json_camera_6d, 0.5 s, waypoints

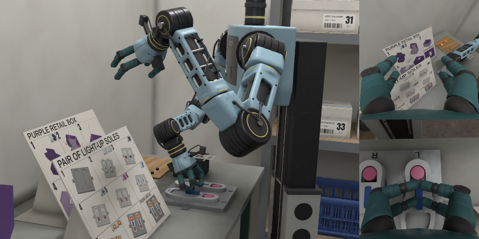R 60 232 1682, 46 89 2, -31 18 -93, 0, tips 19 -7 109, 19 7 108, -19 10 109, -19 -10 110. L -122 -134 1378, -50 42 76, 81 -9 58, 85, tips 19 51 131, 19 -51 131, -19 -51 131, -19 51 131. Base. Camera 592, 3 -98 -19
{"right": {"position": [0.060, 0.232, 1.682], "rotation": [0.831, -0.427, -0.356, -0.309, 0.178, -0.934], "gripper": 0.000, "thumb": [0.019, -0.007, 0.109], "index": [0.019, 0.007, 0.108], "middle": [-0.019, 0.010, 0.109], "ring": [-0.019, -0.010, 0.110]}, "left": {"position": [-0.122, -0.134, 1.378], "rotation": [-0.312, -0.903, 0.294, 0.810, -0.092, 0.580], "gripper": 0.085, "thumb": [0.019, 0.051, 0.131], "index": [0.019, -0.051, 0.131], "middle": [-0.019, -0.051, 0.131], "ring": [-0.019, 0.051, 0.131]}, "base": [0.000, 0.000, 0.000]}

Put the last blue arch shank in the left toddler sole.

{"right": {"position": [0.061, 0.236, 1.686], "rotation": [0.834, -0.430, -0.344, -0.294, 0.181, -0.939], "gripper": 0.000, "thumb": [0.019, -0.006, 0.108], "index": [0.019, 0.006, 0.107], "middle": [-0.019, 0.007, 0.107], "ring": [-0.019, -0.006, 0.107]}, "left": {"position": [-0.122, -0.134, 1.378], "rotation": [-0.312, -0.903, 0.295, 0.810, -0.091, 0.580], "gripper": 0.086, "thumb": [0.019, 0.051, 0.131], "index": [0.019, -0.051, 0.131], "middle": [-0.019, -0.052, 0.131], "ring": [-0.019, 0.051, 0.131]}, "base": [0.000, 0.000, 0.000]}
